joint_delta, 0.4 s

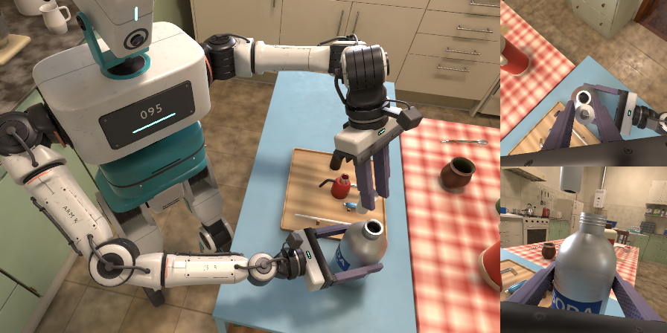R joints 58 -3 -78 55 -26 11 -100, 581 275 949, 37 92 -11, 93 -37 0, 96. L joints 95 47 -64 97 -103 104 48, 551 263 1136, 41 2 -91, 5 -100 0, 34. Torso joints 367. Base. Camera 695 -151 1677, -50 38 -78, 60 80 0

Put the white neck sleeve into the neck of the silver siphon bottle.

R499500501500500500500490 L497474488440475476456490 B500500500
